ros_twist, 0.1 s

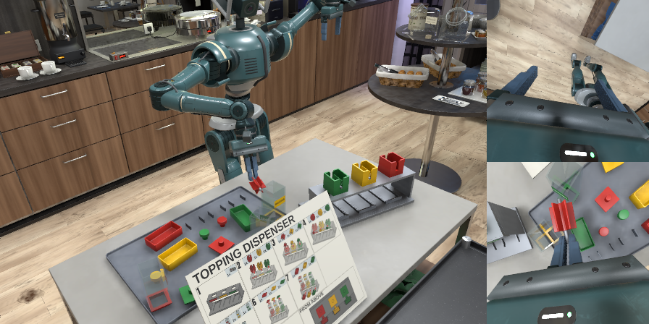R 488 -509 176, 32 -22 -92, -55 -84 1, 6. L 300 291 430, 0 0 -100, 0 -100 0, 110. Base. Camera 1161 -1295 831, -58 64 -50, 76 64 -6

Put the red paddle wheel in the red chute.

right_twist: {linear: {x: 0.166, y: 0.118, z: 0.108}, angular: {x: -0.02, y: -0.01, z: -0.36}}
right_gripper: {position: 0.000}
left_twist: {linear: {x: 0.000, y: 0.000, z: 0.000}, angular: {x: 0.00, y: 0.00, z: 0.00}}
left_gripper: {position: 0.110}
cmd_vel: {linear: {x: 0.000, y: 0.000}, angular: {z: 0.00}}
